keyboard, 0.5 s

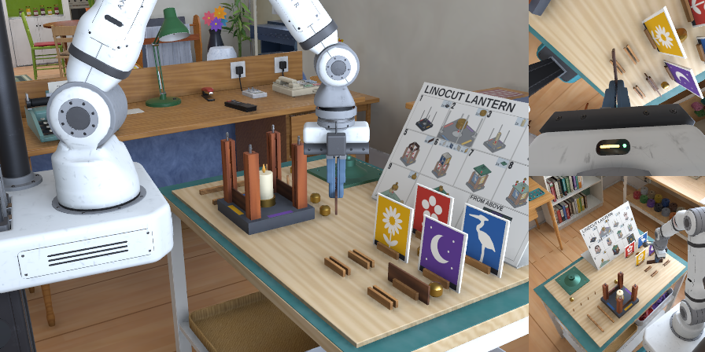R 115 383 1009, 1 100 -1, 99 -1 -10, 3. Base. Camera 1368, -1 33 94, 100 3 0

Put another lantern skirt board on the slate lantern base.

> a63 r61 w118 e31 x3
